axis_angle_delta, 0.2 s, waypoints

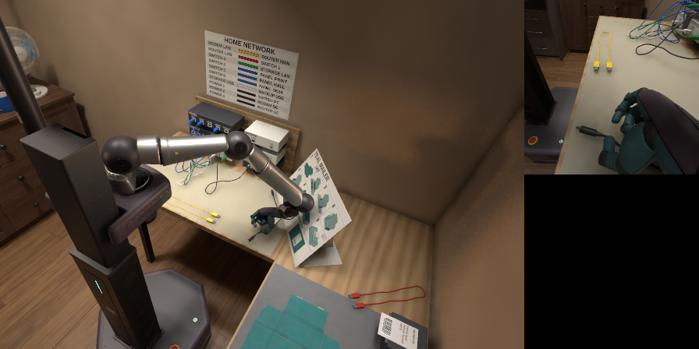R 323 -357 30, -49 15 -86, 29 96 0, 10, tips 17 29 106, 18 65 107, 7 43 74, -10 40 66, -22 39 59. Base. Camera -411 -650 997, 71 29 -64, 45 -89 9

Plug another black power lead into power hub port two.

position: -0.5 0.2 -0.1; rotation: -0.06 0.44 0.90 0.5; gripper: 1.0; thumb: -0.1 0.0 0.0; index: 0.0 0.0 0.0; middle: 0.0 0.0 0.0; ring: 0.0 0.0 0.0; little: 0.1 0.0 0.0
base: 0.0 0.0 0.0
